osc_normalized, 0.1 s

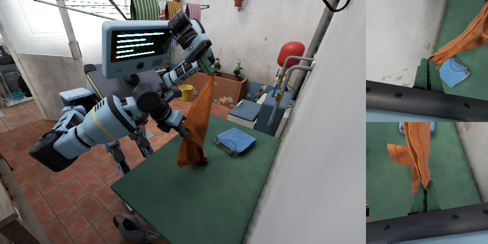R 557 -47 1036, 23 56 -79, 95 3 30, 3. L 537 110 1233, 71 8 -70, -70 -7 -71, 3. Base. Camera 890 -416 1409, -57 62 -55, 72 69 3

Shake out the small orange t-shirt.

[0.006, -0.048, 0.071, -0.058, -0.067, -0.031, 0.96, 0.000, 0.000, 0.000, 0.000, 0.000, 0.000, 0.90, 0.000, 0.000, 0.000]
